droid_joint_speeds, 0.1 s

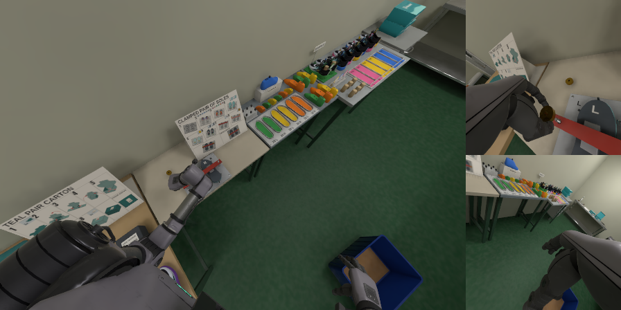R joints -51 58 134 2 -45 57, 296 -373 251, 0 0 -100, 100 0 0, 96, tips 15 -12 123, 26 105 124, 5 106 125, -16 106 122, -40 102 103. L joints -13 2 101 -30 -106 116, 263 387 135, -1 0 -100, 50 -87 0, 14, tips 16 -26 124, 22 -66 125, 5 -45 63, -12 -43 55, -28 -41 51. Torso joints 657. Base. Head 32 64. Camera 213 33 949, 37 23 -90, 53 -85 0

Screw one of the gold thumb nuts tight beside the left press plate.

[0.01, -0.02, 0.00, 0.01, -0.01, -0.03, 0.00, 0.000, 0.000, 0.000, 0.000, 0.000, 0.000, 0.000, 0.000, 0.000, 0.000, 0.000, 0.000, 0.000, 0.000, 0.000, 0.03, 0.00, -0.12, 0.01, 0.08, 0.05, 1.00, 0.000, 0.000, 0.000, 0.000, 0.000, 0.000, 0.000, 0.000, 0.000, 0.000, 0.000, 0.000, 0.000, 0.000, 0.000, 0.000, 0.000, 0.000, 0.00, 0.00, 0.00]
